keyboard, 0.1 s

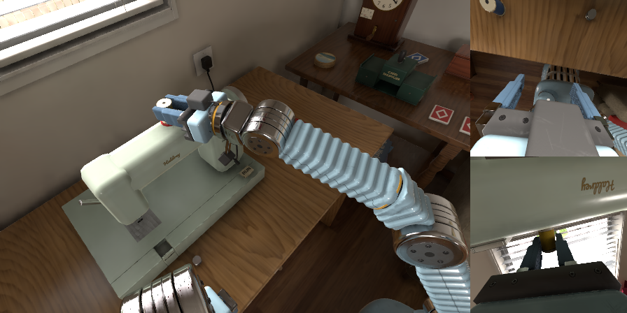R -156 332 406, -87 15 47, -47 0 -88, 30. L -75 501 38, 0 100 0, 70 0 71, 94. Camera 632, -4 77 63, 100 6 0

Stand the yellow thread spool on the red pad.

R> z26
